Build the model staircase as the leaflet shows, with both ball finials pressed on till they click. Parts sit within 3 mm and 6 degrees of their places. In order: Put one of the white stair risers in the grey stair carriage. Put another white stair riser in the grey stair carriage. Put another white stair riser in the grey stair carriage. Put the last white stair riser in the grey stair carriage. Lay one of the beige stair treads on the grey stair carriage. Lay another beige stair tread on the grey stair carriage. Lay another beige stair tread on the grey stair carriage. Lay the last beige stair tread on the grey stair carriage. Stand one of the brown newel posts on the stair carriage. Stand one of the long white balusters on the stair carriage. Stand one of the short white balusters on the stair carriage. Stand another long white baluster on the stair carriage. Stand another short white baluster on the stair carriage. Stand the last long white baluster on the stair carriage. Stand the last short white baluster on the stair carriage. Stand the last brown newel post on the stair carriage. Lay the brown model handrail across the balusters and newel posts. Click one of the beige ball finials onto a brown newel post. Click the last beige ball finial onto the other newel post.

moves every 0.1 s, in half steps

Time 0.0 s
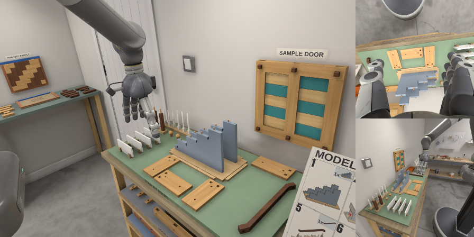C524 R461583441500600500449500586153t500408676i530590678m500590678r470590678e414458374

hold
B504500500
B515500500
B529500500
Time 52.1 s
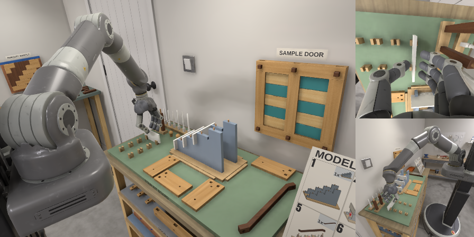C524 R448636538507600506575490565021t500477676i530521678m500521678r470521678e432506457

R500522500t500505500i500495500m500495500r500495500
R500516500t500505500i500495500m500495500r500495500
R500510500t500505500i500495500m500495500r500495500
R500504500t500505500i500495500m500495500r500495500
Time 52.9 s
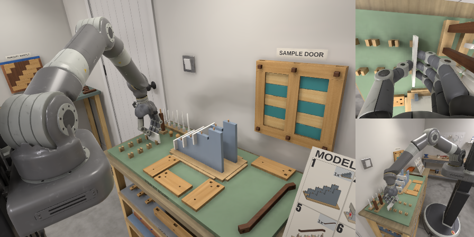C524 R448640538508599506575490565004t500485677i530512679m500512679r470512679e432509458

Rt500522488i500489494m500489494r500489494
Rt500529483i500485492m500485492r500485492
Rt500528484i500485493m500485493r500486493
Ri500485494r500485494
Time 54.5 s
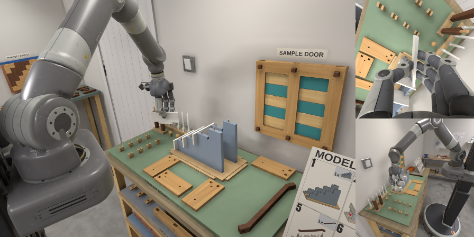C524 R474606517502600508526491596001t500487675i530511677m500511677r470511678e450480436

R587450430497454500500
R587452430497454500500
R585452431499456502500
R587450430499454502500
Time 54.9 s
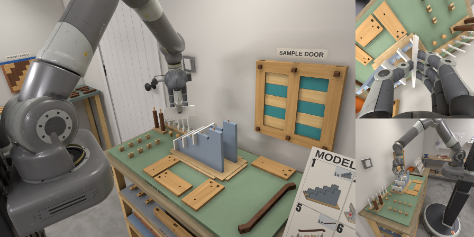C524 R493595501499600508491492599001t500487675i530511677m500511677r470511678e461473421

R587450430499454502500
R585452431500454503500
R584454433502454501500
R583460432500456500500
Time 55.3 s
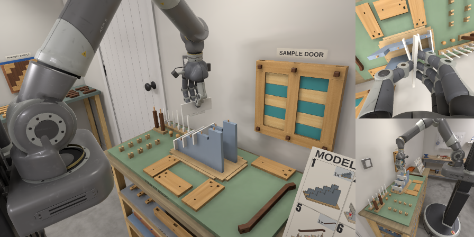C524 R512585486496600508457491590001t500487675i530511677m500511677r470511678e470469407

R579472436500460500500
R566504447502466501500
R554536457502472501500
R533558475501482498500
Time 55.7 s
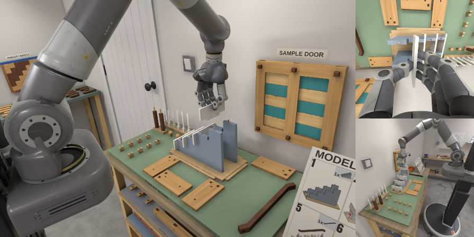C524 R526588475493599508436489576001t500487675i530511677m500511677r470511678e478471400

R517570487501492498500
R504558495500496500500
R501536498
R500520500
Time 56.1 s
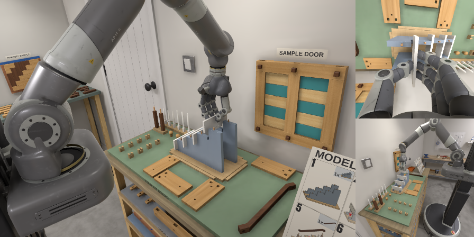C524 R527599474493599508434489574001t500487675i530511677m500511677r470511678e483476401

R498510499
R498506499
hold
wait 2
R500502500
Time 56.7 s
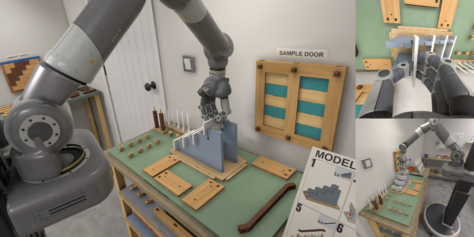C524 R527600473493599508434489575001t500487675i530511677m500511677r470511678e483476402

R501506498
R502510497
R501510496
R501508496
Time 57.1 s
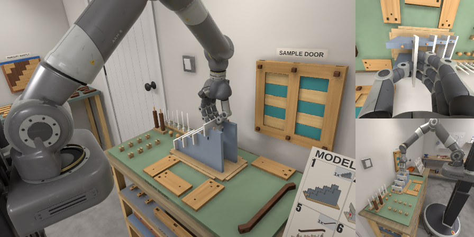C524 R527602473493599508434489575001t500487675i530511677m500511677r470511678e484477402

R502508497501500498500
R502510497
R501510498
R500510500
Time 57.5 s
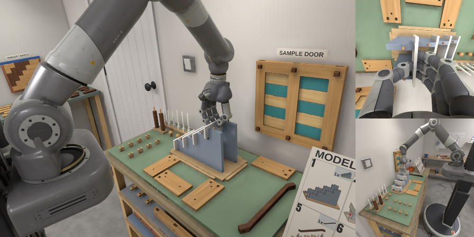C524 R528604472494599508434489575001t500487675i530511677m500511677r470511678e485478402

R500510500
R500510500
R500510500
R500510500
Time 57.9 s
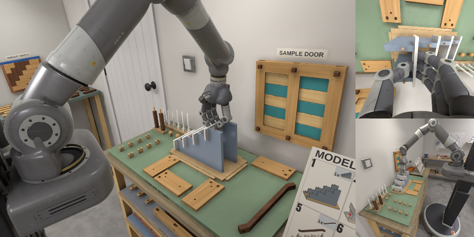C524 R528607472494599508434489575001t500487675i530511677m500511677r470511678e486479403

R500510500
R500508500
hold
hold
Rt500517492i500491496m500491497r500490496
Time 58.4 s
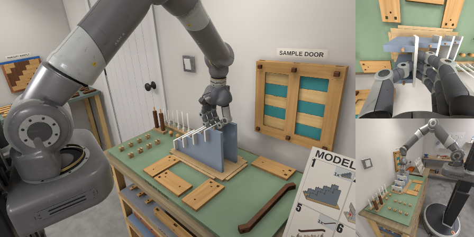C524 R528608472494599508434489575001t500487675i530511677m500511677r470511678e486479403

Rt500491504i500513505m500511504r500513505
Rt500443506i500566503m500566503r500565503
Rt500403488i500597488m500597488r500596488
Rt500407478i500579484m500580484r500580483
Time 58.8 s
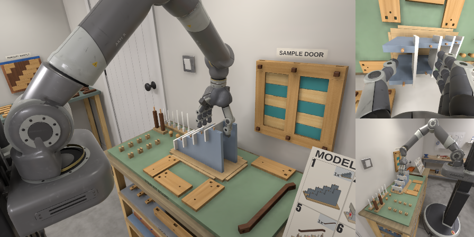C524 R528608473493599508434489575135t500425680i530584679m500583679r470583679e486480403

Rt500444480i500544483m500545483r500544483
Rt500472483i500520488m500520488r500521488
Rt500487491i500514491m500514491r500514491
Ri500509493
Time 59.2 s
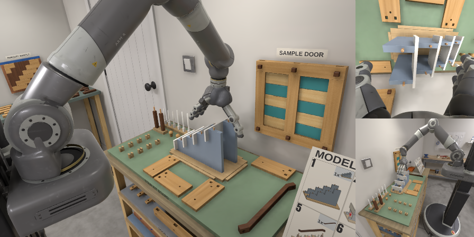C524 R528608472494599508434489575153t500385660i530616662m500616662r470615662e486480403

Rt500496497m500505496
Rt500497497
R500490500t500510508i500491505m500491505r500491505
R500472500500502500500t500512510i500487509m500487508r500487508
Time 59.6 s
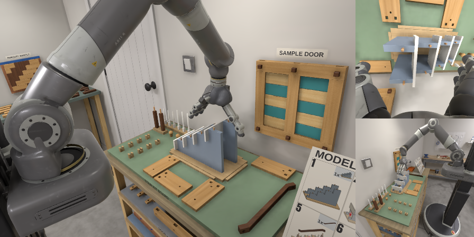C524 R528607473494599508434490575153t500385660i530613663m500614663r470614663e486479403

R495460489499508502500i500487509m500488508r500488508
R489460472499518502500t500511509i500489508m500490507r500489508
R481464451497530500500t500511508i500487508m500487508r500488508
R471468434496542502500t500504502i500496502m500495503r500495503
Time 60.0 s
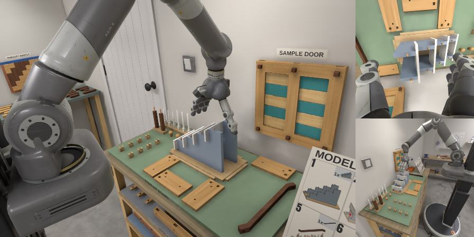C524 R525598465495600508449490585153t500398671i530598673m500599672r470599673e480472398

R465470422493552502500t500510505i500493503m500494503r500494503
R464472414493556502500t500505503i500498502m500499501r500497502
R464472414494556501500t500502502i500498502m500498502r500497502
R464470414494556501500t500502501i500498502m500498502r500497502
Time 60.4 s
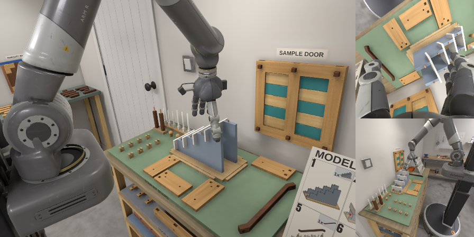C524 R517592446497600506490493599153t500403673i530596675m500597674r470596675e466460390

R462474413493556502500m500496503
R462484410496556502500t500510504i500494502m500496501r500496501
R464504417496554502500t500500501i500499500m500498501r500499500
R467526426494552501500t500504502i500496502m500496502r500498501
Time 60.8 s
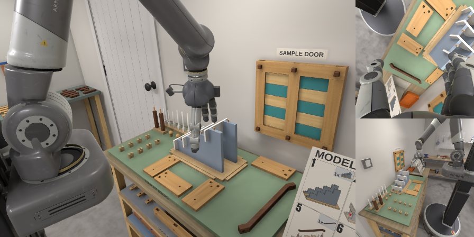C524 R508590427499600505533496594153t500406675i530592677m500594676r470592676e453453382

R476552445494550501500t500497498i500502499m500500501r500501500
R483576465496552499500t500498499r500501500
R492596487496552499500i500502499m500501499
R499606504497546500500
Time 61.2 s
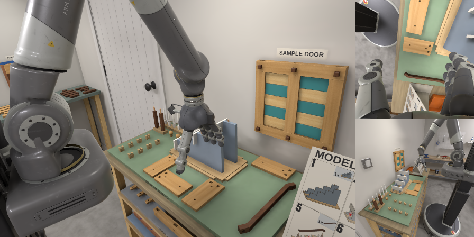C524 R505608420500600502567499574153t500404674i530593676m500593677r470593676e458455387

R502614514498530499500
R504616518500512497500
R504610518
R504596515
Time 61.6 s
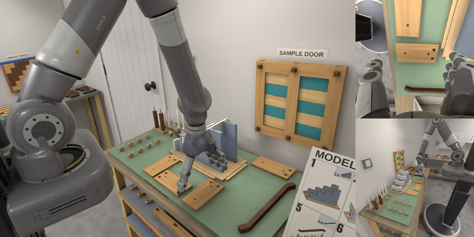C524 R506633424500600501574499567153t500404674i530593676m500593676r470593676e476470401

R503574510
R501550506
R499530502
R500516500
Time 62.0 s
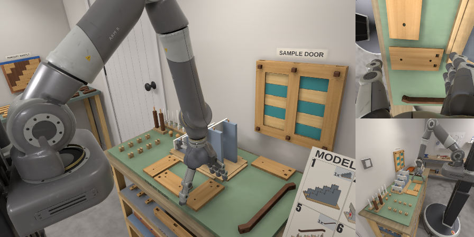C524 R506644425501600501574498567153t500404674i530593676m500593676r470593676e483479407

R500508500
hold
R500500500
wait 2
R500504500
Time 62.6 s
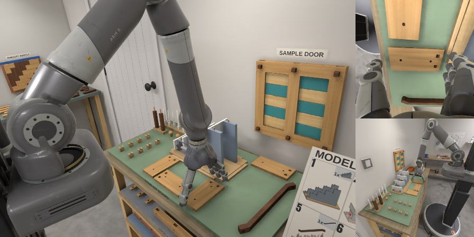C524 R506644425501600501574498567153t500404674i530593676m500593676r470593676e484480408

R500508500
R500510500
R500510500
R500510500
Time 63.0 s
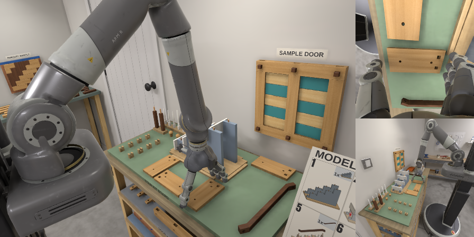C524 R506647425501600501574498567153t500404674i530593676m500593676r470593676e485482408

R500510500
R500508500
R500508500
R498508499
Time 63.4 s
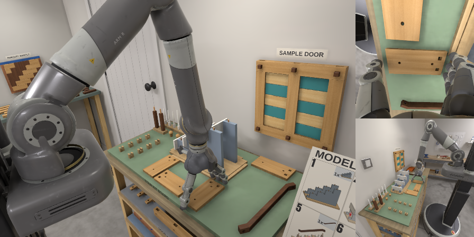C524 R506649425501600501574498567153t500404674i530593676m500593676r470593676e486483409

R497508498
R495506496
R493502492
R492500491
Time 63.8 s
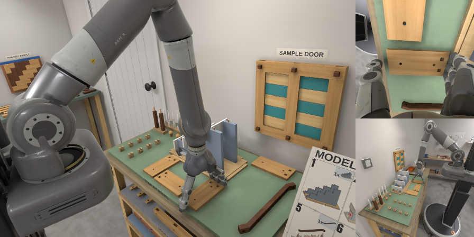C524 R505649424502600502574498567153t500404674i530595676m500593676r470594676e486484409

R492500491i500498501
R492500494
R492500494
R493500492
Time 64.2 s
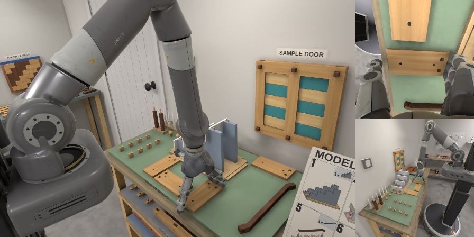C524 R503649422501600502574498567153t500404674i530594676m500594676r470594676e486483409

R493500492
R493500492
R492500494
R495500496
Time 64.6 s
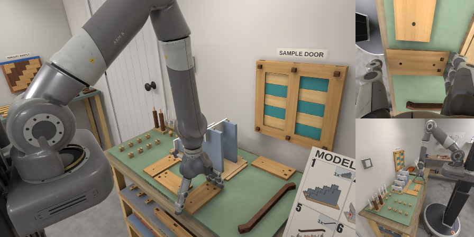C524 R502649421501600502574498567153t500404674i530594676m500594676r470594676e486483409

R502500501
R505502504
R506502505
R505502506
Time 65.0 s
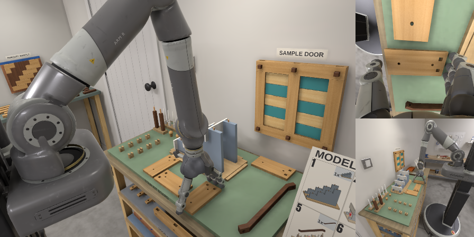C524 R503650422501600501574498567153t500404674i530593676m500594676r470594676e486483409

R502506504
R502508501
R500508500
R500506500
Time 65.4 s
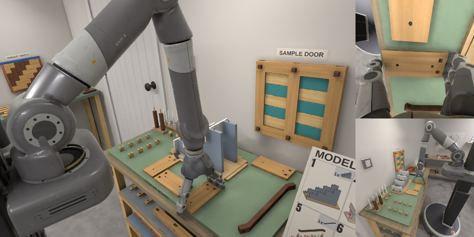C524 R503651422501600501574498567153t500404674i530593676m500594676r470594676e487485410

hold
hold
Rt500506502i500497502m500498502r500497502
Ri500496502m500497502r500496502
Rt500505501i500495501m500496502
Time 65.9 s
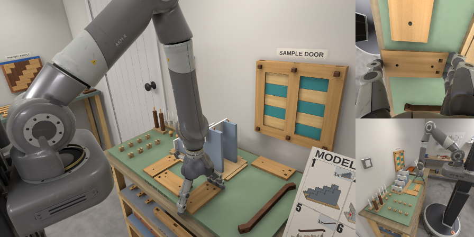C524 R503651422502600502574498567153t500408676i530592677m500593677r470592677e487485410

Ri500494501m500494501r500495501
Rt500496499i500494501
Ri500494500m500494500r500494500
Rt500496499i500499500m500494500r500494500
Rm500494500r500494500
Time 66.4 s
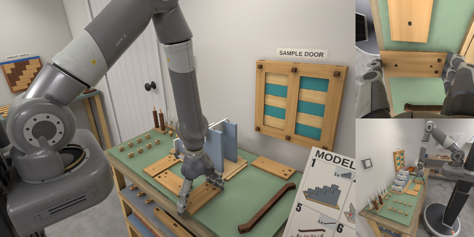C524 R503651422502600502574497567153t500405675i530586678m500586678r470586678e487485410

Rm500494501r500494501
Rm500498501r500493501
Rt500506503i500497501m500497501r500497501
Rt500513505i500494502m500494502r500495502
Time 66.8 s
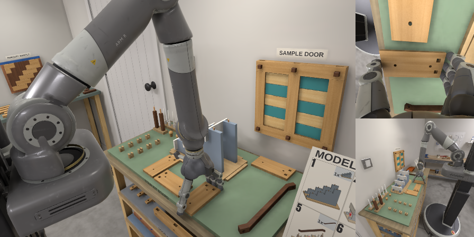C524 R503651422502600502574497567153t500405675i530586678m500584678r470583677e487485410

Rt500519507i500491503m500490503r500492503
Rt500519507i500490503m500488503r500489503
Rm500487503r500487503
hold
Rt500516505
Rt500516506
hold
R500500500
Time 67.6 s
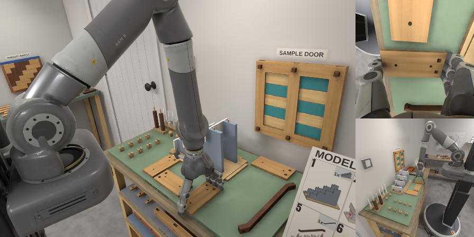C524 R503651422502600502574497567153t500408676i530584679m500583678r470583678e487485410

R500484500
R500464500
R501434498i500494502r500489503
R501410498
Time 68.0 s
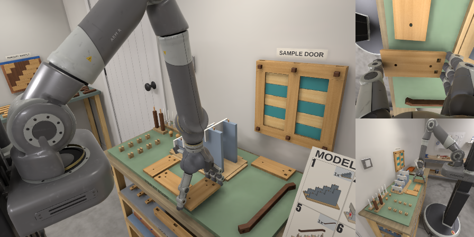C524 R503643422501600502574498567153t500407676i530583679m500583678r470583678e482478406

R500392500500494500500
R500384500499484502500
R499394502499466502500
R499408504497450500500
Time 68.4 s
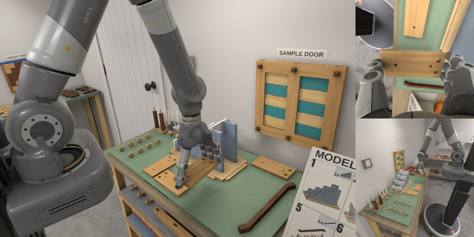C524 R503619422501600502564498577153t500407676i530583679m500583678r470583678e467461394

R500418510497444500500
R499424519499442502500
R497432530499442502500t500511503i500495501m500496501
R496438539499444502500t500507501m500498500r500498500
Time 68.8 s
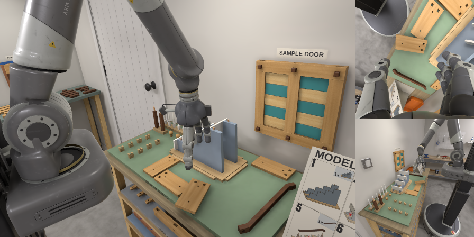C524 R502602426501600501525499597126t500423682i530577681m500572680r470573680e457454385

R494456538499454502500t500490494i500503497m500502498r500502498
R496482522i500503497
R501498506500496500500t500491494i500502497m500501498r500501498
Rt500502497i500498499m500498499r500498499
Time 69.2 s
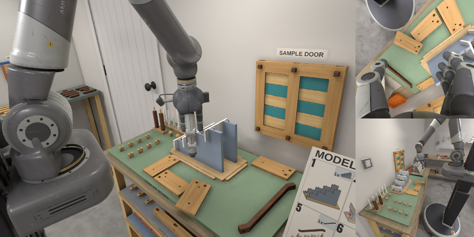C524 R502596431500600501504499600134t500416677i530578678m500573679r470574679e454453384

Rt500507499i500496500m500496500r500497500
Rt500508500i500495500m500496500r500496500
Rt500498500i500503500m500509500r500508500
Rt500488500i500508501m500513501r500517500
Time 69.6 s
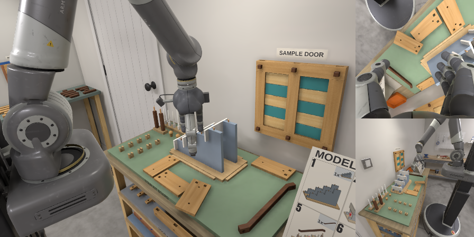C524 R502596431500600501504499600126t500422676i530575678m500571678r470572679e454453384

Rt500481497i500517498m500521498r500525496
Rt500479493i500522492m500523491r500525490
Rt500477487i500524489m500527486r500523487
Rt500477484i500523488m500525486r500521487
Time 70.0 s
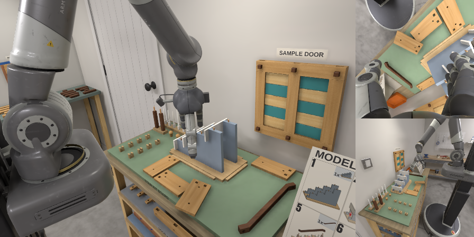C524 R502596431500600501504499600153t500400671i530598672m500599672r470602671e454453384

Rt500481485i500520487m500520488r500517489
Ri500513491
Ri500507495
R500496500t500504504i500496502m500496502r500496502
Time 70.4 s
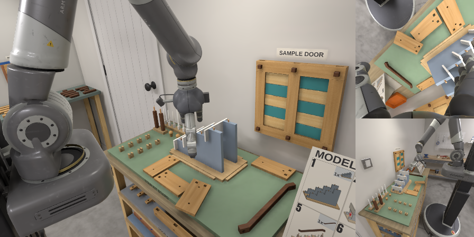C524 R502596431500600501504499600153t500382657i530618660m500618660r470618660e454453384

R500484500t500510509i500487508m500487508r500487508
R500472500t500511509i500487508m500487508r500487508
R498476496t500512509i500489507m500489507r500489507
R499490492502502501500t500511508i500489508m500488508r500488508
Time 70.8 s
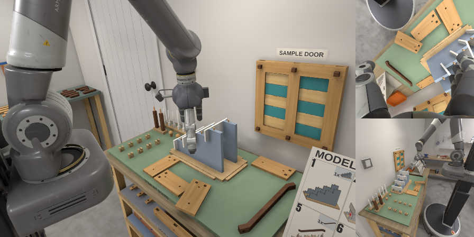C524 R502592431501600501504499600153t500392666i530605668m500606668r470606668e451452382

R499518487502510504500t500499500i500501500m500501500r500501500
R500546480502516507500t500504502i500498501m500498501r500498501
R499574474504522508500t500505503i500496503m500496503r500496503
R497592470507528510500t500505503i500495503m500495503r500495503
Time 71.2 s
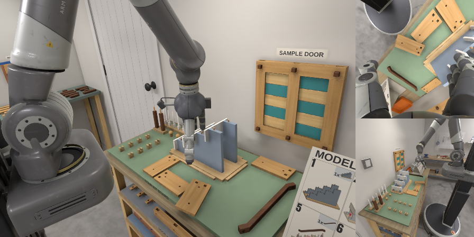C524 R501601427496600503516497599153t500397669i530601671m500601671r470601671e458455383

R497604470508534513500t500502502i500496503m500496503r500496503
R497608473506534512500t500499499i500499500m500499500r500499500
R497608480505530511500t500505503i500496502m500497502r500497502
R497604488505524511500t500502501i500499501m500499501r500499501
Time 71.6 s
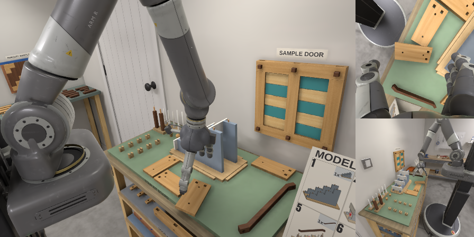C524 R500625421488599509540496591153t500400671i530597674m500597674r470597674e479467386

R499588494504514505500t500504503i500498501m500498501r500498501
R498568499t500510504i500495502m500495502r500495502
R497546500t500499500i500501500m500500501r500500501
R497528500t500498499m500502500r500501500
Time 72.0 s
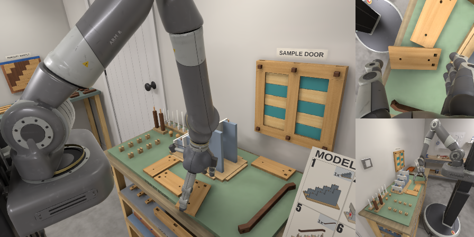C524 R500641421486598512546496589153t500406675i530594676m500594676r470594676e492479388

R500516500t500495498i500503499m500502499r500502499
R500508500
R499504502
hold
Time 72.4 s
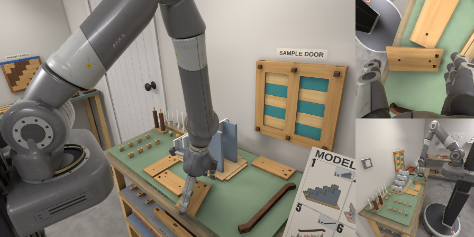C524 R500644421486598512546496589153t500401673i530597675m500596675r470596675e493481389

hold
hold
R499506502
R498512503499502502500
R496516502
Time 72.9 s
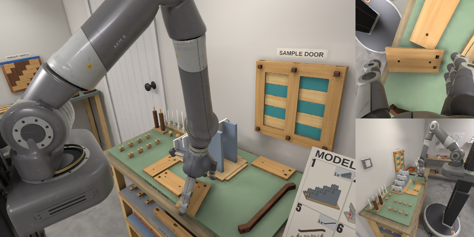C524 R499645421486598512547496588153t500401673i530597675m500596675r470596675e494482390

R496518502
R496518502
R499516502
R500512503
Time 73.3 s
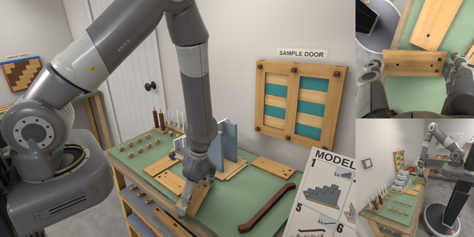C524 R499649422486598511547497588153t500401673i530597675m500596675r470596675e496485391

R499508502
R498506499
hold
R500500500
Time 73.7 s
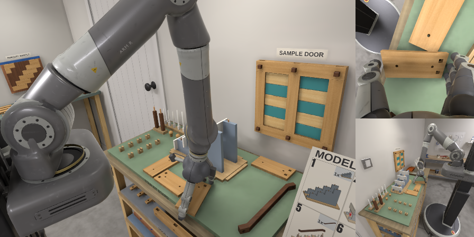C524 R498650422486598511547497588153t500401673i530597675m500596675r470596675e497487392

hold
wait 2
Rt500509503i500494503m500496502r500496502
hold
Rt500506503i500494503m500496503r500496503
